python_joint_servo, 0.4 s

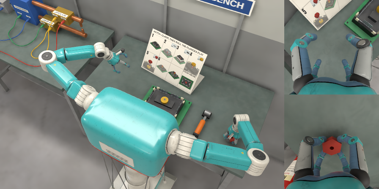R joints 31 82 -52 106 79 -70 0, 370 -464 25, 0 0 -100, 85 52 0, 42, tips 0 -27 123, 27 0 122, 0 28 123, -28 0 123. L joints 40 94 -39 128 -91 51 -46, 425 323 218, 44 -35 -83, -15 -94 31, 94, tips 0 53 124, 54 0 123, 0 -54 123, -54 0 123. Torso joints 511. Base. Camera -478 -401 1522, 48 31 -82, 50 -87 -4
right.servo_j([0.536, 1.431, -0.899, 1.844, 1.372, -1.216, -0.001])
right.gripper.move(0.042)
right.move_thumb(0.000, -0.027, 0.123)
right.move_index(0.027, 0.000, 0.122)
right.move_middle(0.000, 0.028, 0.123)
right.move_ring(-0.028, 0.000, 0.123)
left.servo_j([0.705, 1.640, -0.689, 2.228, -1.587, 0.892, -0.803])
left.gripper.move(0.094)
left.move_thumb(0.000, 0.053, 0.124)
left.move_index(0.054, 0.000, 0.123)
left.move_middle(0.000, -0.054, 0.123)
left.move_ring(-0.054, 0.000, 0.123)
torso.move(0.511)
base.move(0.000, 0.000, 0.000)

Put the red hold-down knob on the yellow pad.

right.servo_j([0.552, 1.460, -0.877, 1.879, 1.402, -1.234, -0.011])
right.gripper.move(0.027)
right.move_thumb(0.000, -0.002, 0.111)
right.move_index(-0.005, 0.000, 0.104)
right.move_middle(0.000, -0.006, 0.104)
right.move_ring(0.006, 0.000, 0.104)
